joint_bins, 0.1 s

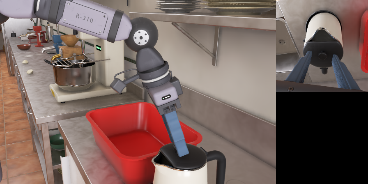R joints 70 26 83 4 52 -9, 258 -515 251, 16 -30 -94, 90 45 1, 54. Torso joints 934. Camera -309 -596 561, 91 29 -31, 31 -95 0

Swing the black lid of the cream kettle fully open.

128 129 127 128 128 128 108 128
